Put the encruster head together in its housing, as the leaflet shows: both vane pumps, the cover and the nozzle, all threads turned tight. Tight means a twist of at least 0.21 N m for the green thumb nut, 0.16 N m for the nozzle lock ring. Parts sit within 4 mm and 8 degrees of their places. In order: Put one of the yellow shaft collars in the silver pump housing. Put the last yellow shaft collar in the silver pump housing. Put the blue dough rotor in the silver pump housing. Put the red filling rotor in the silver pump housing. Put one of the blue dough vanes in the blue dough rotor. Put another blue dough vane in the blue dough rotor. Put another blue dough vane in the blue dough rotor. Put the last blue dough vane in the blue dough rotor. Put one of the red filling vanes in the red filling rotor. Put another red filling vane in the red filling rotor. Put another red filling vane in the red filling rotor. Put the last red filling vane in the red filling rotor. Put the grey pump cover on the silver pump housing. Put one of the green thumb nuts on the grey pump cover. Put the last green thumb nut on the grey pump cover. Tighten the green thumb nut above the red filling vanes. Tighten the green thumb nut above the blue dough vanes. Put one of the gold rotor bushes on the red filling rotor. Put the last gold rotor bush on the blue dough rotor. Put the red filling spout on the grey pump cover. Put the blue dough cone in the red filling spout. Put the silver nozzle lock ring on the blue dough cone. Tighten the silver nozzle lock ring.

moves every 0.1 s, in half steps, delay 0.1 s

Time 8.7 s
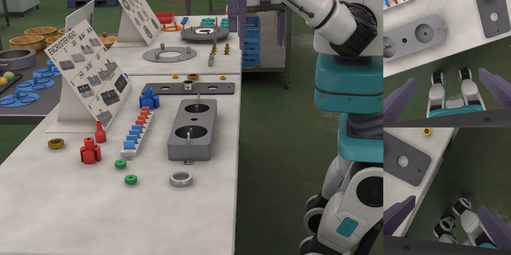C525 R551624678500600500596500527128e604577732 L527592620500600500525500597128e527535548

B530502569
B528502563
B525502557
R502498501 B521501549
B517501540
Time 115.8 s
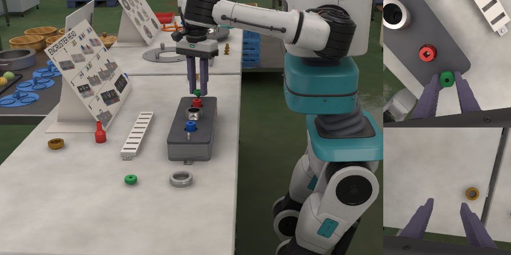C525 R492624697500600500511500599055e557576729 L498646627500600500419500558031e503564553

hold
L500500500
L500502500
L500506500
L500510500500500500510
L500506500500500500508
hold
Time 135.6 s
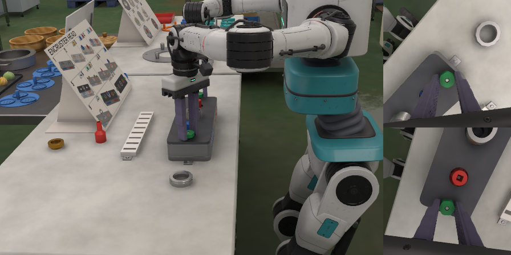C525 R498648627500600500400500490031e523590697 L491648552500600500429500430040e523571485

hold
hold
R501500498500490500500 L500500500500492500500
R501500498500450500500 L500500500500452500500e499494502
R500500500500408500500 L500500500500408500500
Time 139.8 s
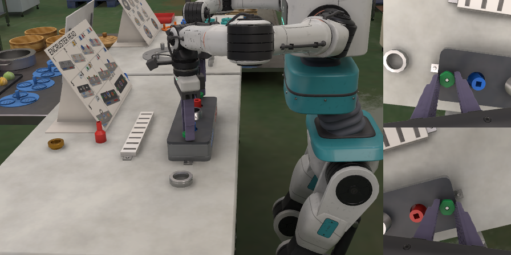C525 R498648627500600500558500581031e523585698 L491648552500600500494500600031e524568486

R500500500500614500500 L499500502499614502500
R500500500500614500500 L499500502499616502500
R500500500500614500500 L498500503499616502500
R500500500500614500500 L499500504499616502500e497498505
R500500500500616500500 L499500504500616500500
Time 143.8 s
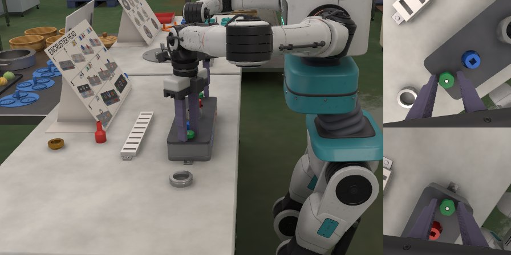C525 R498648627500600500594500534041e523586698 L491648552500600500551500586041e523569486

R500500500500386500500 L500498500500384500500
R500500500500386500500 L500500500501386498500
R500500500500386500500 L500500500503386499500e502492501
R500500500500386500500 L500500500502386501500
R500498500500386500500 L502500501500386500500
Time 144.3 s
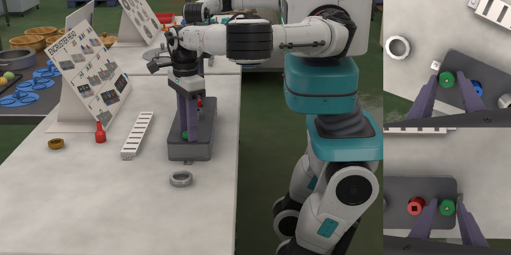C525 R498648627500600500513500599041e523585698 L491648552500600500447500585041e523567486

R500498500500392500481 L500500500500392500481
R500500500500432500500e501490503 L500500500500432500500
hold
hold
hold
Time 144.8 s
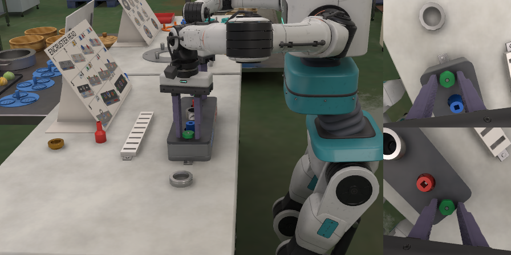C525 R498648627500600500443500582032e523584698 L491648552500600500404500527032e523567486

L500500500500500500500
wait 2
R500500500500548500500 L500500500500548500500e501496498
R500500500500596500500 L500500500500598500500
R500500500500614500500 L500500500500614500500
R500500500500614500500 L500500500500614500500e500502500
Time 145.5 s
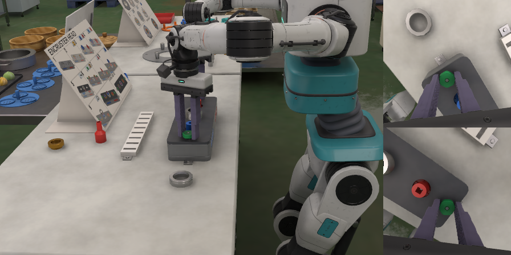C525 R498648627500600500476500597031e523584698 L491648552500600500420500559030e523567486

R500500500500614500500 L499500502500614500500
R500500500500614500500 L499500502500616500500
R500500500500614500500 L499500502500616500500e499502502
R500500500500616500500 L499500502500616500500
R500500500500616500500 L499500502499616502500
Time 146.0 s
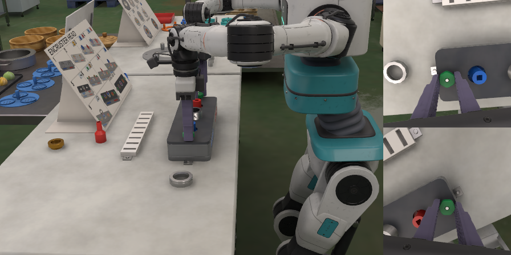C525 R498648627500600500575500567031e523585698 L491648552500600500515499599030e524568486

R500500500500614500500 L498500503499614502500e498498503
R500500500500614500500 L498500503499614502500
R500500500500614500500 L499500504499616502500
R500500500500614500500 L499500504500616500500
R500500500500616500500 L499500504500616500500e497502501
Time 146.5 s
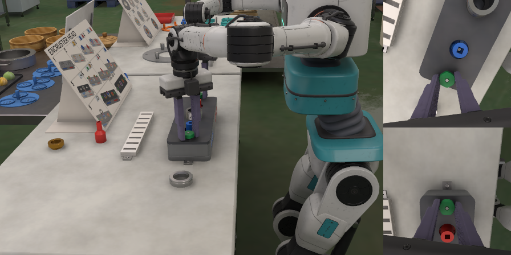C525 R498648627500600500594500465031e523586698 L491648552500600500595500532030e523569486

R500500500498616499500 L499500504500616500500
R500500500500614500500 L501500506500616500500
R500500500500614500500 L502500504500614500500e501502498
R500500500500614500500 L502500504501614498500
R500500500500614500500 L502500504501616498500e500500500
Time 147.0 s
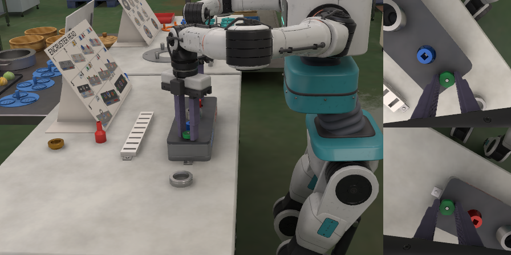C525 R498648627500600500512500401031e523587698 L491649552500600499572500430030e523570486

R500500500500616500500 L502500504500616500500
R499500502500616500500 L503500502500616500500
R500500500500614500500e500500500 L503500502500616500500e501504498
R499500502500614500500 L503500502498616499500
R499500502500608500510 L503500502498608499511
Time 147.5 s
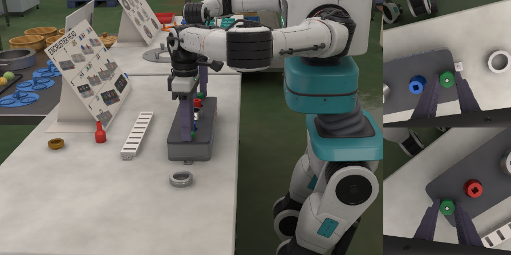C525 R498648627500600500417500444031e523589697 L490649552499600500471500404030e523571485

R499500502500568500500 L502500501498566499500e498496503
L502500501500522500500
L503500499500504500500
R500500500500500500500
L500500500
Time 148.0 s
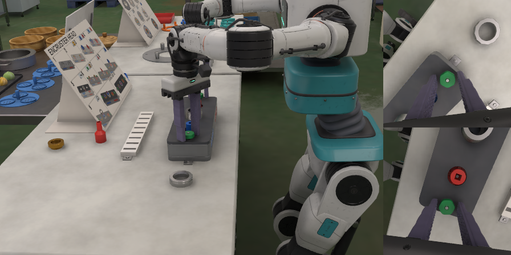C525 R498648627500600500400500492041e523589697 L491649552500600500427500432041e523571485

R500500500500492500500 L500500500500490500500
R500500500500452500500 L500500500500450500500
R501500498500408500500 L500500500500408500500
R501500498500388500500 L500500500500390500500e499496502
R500500500500386500500 L500500500500386500500
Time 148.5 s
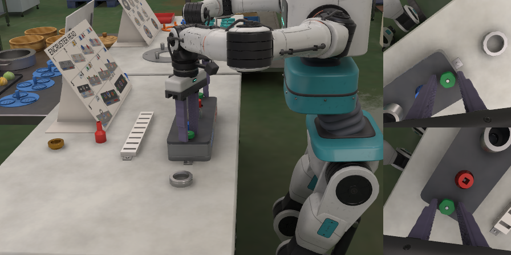C525 R498648627500600500409500457041e523589697 L491649552500600500456500410041e523571485

R500500500499386502500 L500498500500384500500
R500500500499384502500 L500500500500384500500e500496500
R500500500500384500500 L500500500500386500500
R500500500500386500500 L500500500500386500500e500494500
R500500500500386500500 L500500500500384500500
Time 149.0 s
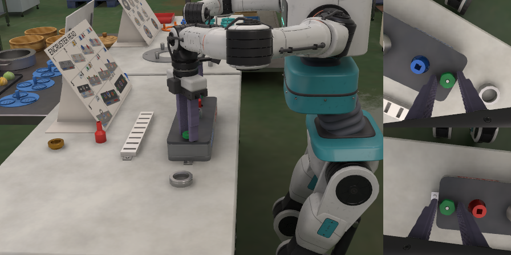C525 R498648627500600500496500400041e523588698 L491648552500600500560500420041e523570486

R500500500500386500500 L500500500500384500500e501496498
R500500500500386500500 L500500500502386501500
R500500500500386500500 L500500500502386501500e502494501
R500500500500386500500 L500500500501384498500
R500500500500384500500 L500500500501384498500
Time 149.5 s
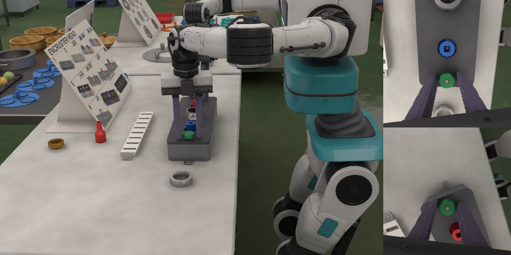C525 R498648627500600500587500450041e523587698 L491649552500600500599500516041e523569486

R500500500500384500500 L500500500500386500500e499494502
R500500500500386500500 L500500500500386500500
R500500500500386500500 L500500500500386500500
R500500500500386500500 L500500500500384500500e501496498
R500500500500386500500 L500500500500384500500
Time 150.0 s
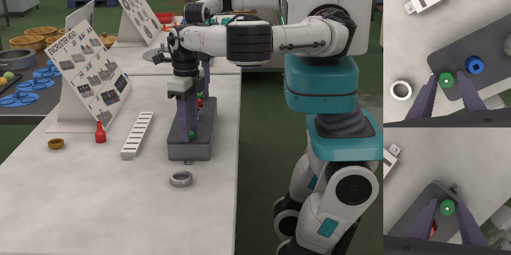C525 R498648627500600500584500554041e523586698 L491648552500600500531500595041e523568486

R502500501501386498500 L500500500500386500500e500494500
R500500500501386498500 L500500500502386501500
R498500499500384500500 L500500500502384501500e502494501
R500500500500384500500 L500500500503384499500
R499500502500394500482 L499500502501394498481
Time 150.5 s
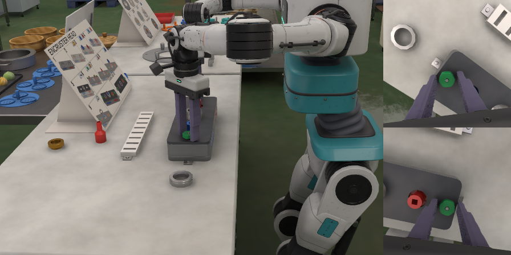C525 R498648627500600500491500600041e523585698 L491649552500600500429500571041e523567486

R500500500500434500500 L500500500500434500500
R500500500
L500500500500496500500
hold
hold
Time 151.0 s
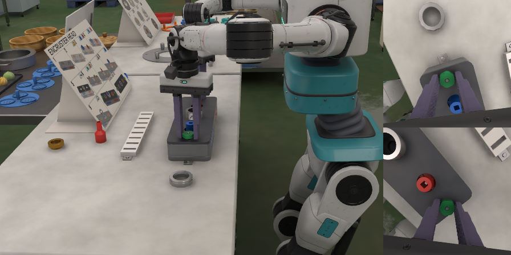C525 R498648627501600500443500582030e523585698 L491649552500600500404500527031e523567486

hold
R500500500500500500490
L500500500500502500490
hold
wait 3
R500500500500546500500 L500500500500546500500e501496498
